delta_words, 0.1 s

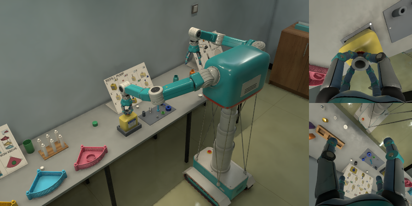R 264 975 1837, 0 100 0, -79 0 -61, 126, tips 0 -73 123, 72 0 123, 0 72 123, -72 0 123. L -232 1230 1550, -1 100 0, 53 1 85, 23, tips 0 17 123, 18 0 123, 0 -19 123, -18 0 123. Base. Camera 1396, -2 60 80, 100 3 0

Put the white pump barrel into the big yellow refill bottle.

R right 0 L down 4 open 2t500501500i500500500m500499500r499500500 B500500500
